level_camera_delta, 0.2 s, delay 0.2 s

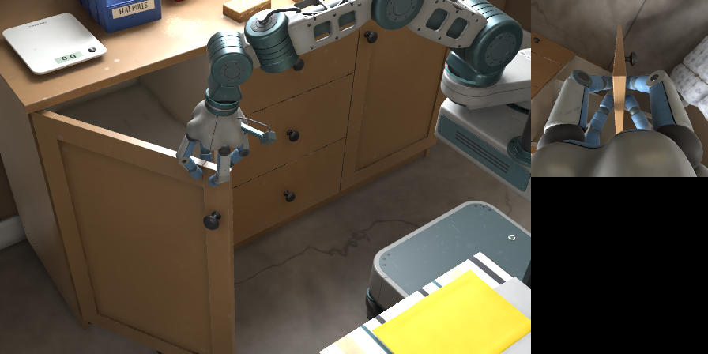R -88 850 984, -16 98 7, -93 -12 -36, 30, tips 0 -25 157, 24 0 157, 0 24 157, -24 0 157. Camera 1615, 1 66 75, 100 -2 0

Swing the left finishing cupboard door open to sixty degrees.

R515445500500500500558t500472501i527500500m500529500r472500500
